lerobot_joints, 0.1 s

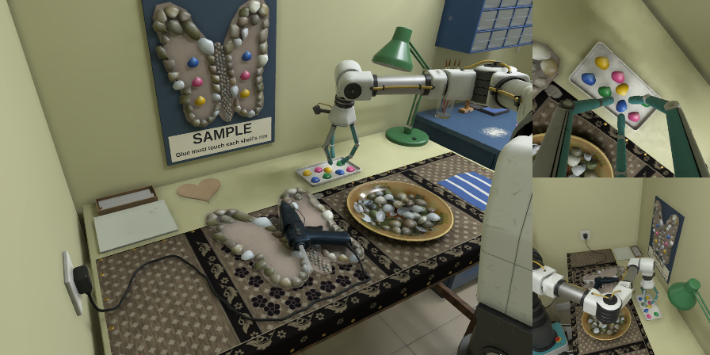R joints 84 57 -83 101 76 -87 136, 636 -360 57, 9 -7 -99, -4 -100 7, 32, tips 0 -23 199, 20 11 199, -20 11 199. Torso joints 272. Base. Camera 0 552 645, 62 -58 -52, -68 -73 0
{"j1.pos": 83.6, "j2.pos": 57.2, "j3.pos": -83.5, "j4.pos": 100.8, "j5.pos": 76.0, "j6.pos": -86.5, "j7.pos": 135.9, "grip.pos": 19, "thumb_x.pos": 0.0, "thumb_y.pos": -22.5, "thumb_z.pos": 199.4, "index_x.pos": 19.5, "index_y.pos": 11.3, "index_z.pos": 199.5, "middle_x.pos": -19.6, "middle_y.pos": 11.4, "middle_z.pos": 199.5, "t1.pos": 272.4, "forward.pos": 0.0, "left.pos": 0.0, "turn_left.pos": 0.0}

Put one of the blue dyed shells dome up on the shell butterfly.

{"j1.pos": 83.4, "j2.pos": 54.7, "j3.pos": -82.7, "j4.pos": 95.7, "j5.pos": 78.6, "j6.pos": -87.7, "j7.pos": 145.5, "grip.pos": 19, "thumb_x.pos": 0.0, "thumb_y.pos": -22.6, "thumb_z.pos": 199.3, "index_x.pos": 19.6, "index_y.pos": 11.4, "index_z.pos": 199.4, "middle_x.pos": -19.7, "middle_y.pos": 11.5, "middle_z.pos": 199.4, "t1.pos": 272.8, "forward.pos": 0.1, "left.pos": 0.1, "turn_left.pos": 0.0}
